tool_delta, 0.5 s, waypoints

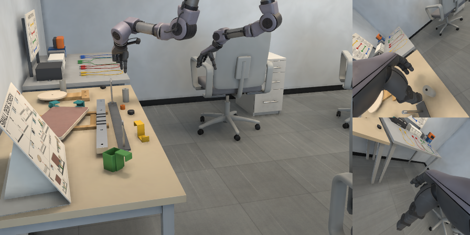R 177 478 2218, 0 100 0, -81 0 59, 96, tips 15 -12 123, 26 105 124, 5 106 125, -16 106 122, -40 102 103. L -267 410 1878, 0 100 1, 23 0 -97, 64, tips 15 -7 125, 24 -86 126, 5 -86 125, -11 -40 66, -27 -38 59. Base. Camera 1336, 0 34 94, 100 1 0

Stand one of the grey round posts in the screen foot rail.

R500500499500500500500t500500500i500500500m500500500r500500500 L500500570500500500492t500498500i500503499m500505501r500499500l500500499 B500500500
